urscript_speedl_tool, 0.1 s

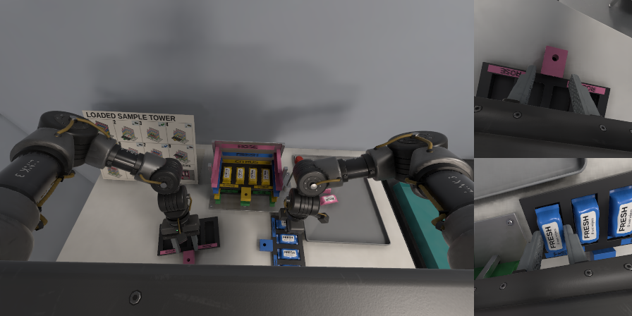R 186 735 207, 0 100 0, -4 0 -100, 31. L -170 724 122, 7 87 -49, -99 1 -14, 50. Base. Head 1 56. Camera 772, 0 83 56, 100 0 0

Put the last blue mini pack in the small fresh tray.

speedl(in_tool([-0.003, -0.002, 0.019, 0.00, 0.00, 0.00]), a=5) # right
rq_move(196) # right
speedl(in_tool([0.000, 0.000, 0.000, 0.00, 0.00, 0.00]), a=5) # left
rq_move(140) # left
set_base([0.000, 0.000, 0.00])
set_head([0.00, 0.00])
